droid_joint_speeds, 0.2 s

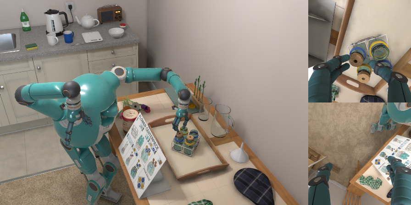R joints 50 146 -12 93 -36 108 96, 283 -429 505, 0 0 -100, 0 100 0, 126, tips 0 -75 146, 12 74 147, -12 74 147. L joints 89 62 -57 93 -89 88 118, 547 189 169, 4 -17 -99, 38 92 -14, 46, tips 0 32 145, 12 -31 147, -12 -31 147. Torso joints 430. Base. Camera 1044 -1218 1454, -35 72 -59, 89 46 2

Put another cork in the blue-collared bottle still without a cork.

[0.00, -0.01, -0.01, -0.01, -0.01, 0.00, -0.01, 0.00, 0.000, 0.000, 0.000, 0.000, 0.000, 0.000, 0.000, 0.000, 0.000, -0.19, 0.59, 0.13, 0.39, 0.09, 0.02, -0.03, 0.62, 0.000, 0.000, 0.000, 0.000, 0.000, 0.000, 0.000, 0.000, 0.000, 0.000, 0.000, 0.000, 0.00]
